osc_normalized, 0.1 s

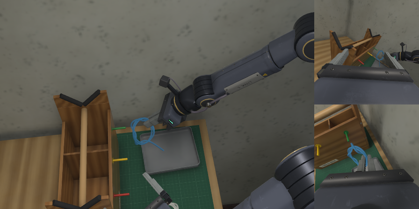R 566 177 937, 56 49 -67, 55 -82 -14, 6. L 358 426 1089, 96 -19 -20, -13 -95 28, 110. Camera -74 674 2007, 49 -41 -77, -70 -72 -6

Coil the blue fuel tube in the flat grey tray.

[-0.041, -0.018, -0.017, -0.045, 0.090, -0.054, 0.89, 0.000, 0.000, 0.000, 0.000, 0.000, 0.000, -1.00]
